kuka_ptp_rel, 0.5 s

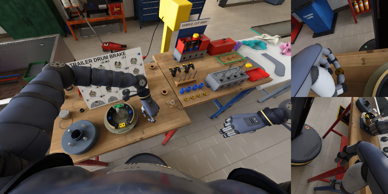R joints 76 97 -100 115 121 -67 -97, 290 -379 985, 0 0 -100, -18 98 0, 36, tips 15 21 124, 24 72 126, 6 72 125, -10 40 66, -21 39 59. L joints 77 22 -107 92 118 -61 -72, 365 11 917, -13 11 -99, 66 75 0, 5, tips 18 -32 106, 18 -61 108, 7 -44 67, -10 -41 60, -21 -41 54. Torso joints 801. Base. Head 4 56. Camera 121 5 1500, 56 4 -83, 7 -100 0

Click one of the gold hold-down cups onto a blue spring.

R: PTP_REL {A1 0.03, A2 0.01, A3 0.03, A4 0.00, A5 0.01, A6 -0.06, A7 0.03}
R: GRIP(36.2)
L: PTP_REL {A1 4.76, A2 5.83, A3 0.03, A4 -0.15, A5 1.61, A6 -17.87, A7 -21.45}
L: GRIP(0.0)
L: SET_thumb({thumb_x 0.5, thumb_y -2.1, thumb_z -1.3})
L: SET_index({index_x 0.5, index_y 1.8, index_z -0.8})
L: SET_middle({middle_x 0.0, middle_y -0.9, middle_z -3.3})
L: SET_ring({ring_x 0.4, ring_y -1.4, ring_z -3.3})
L: SET_little({little_x -0.5, little_y -0.9, little_z -1.4})
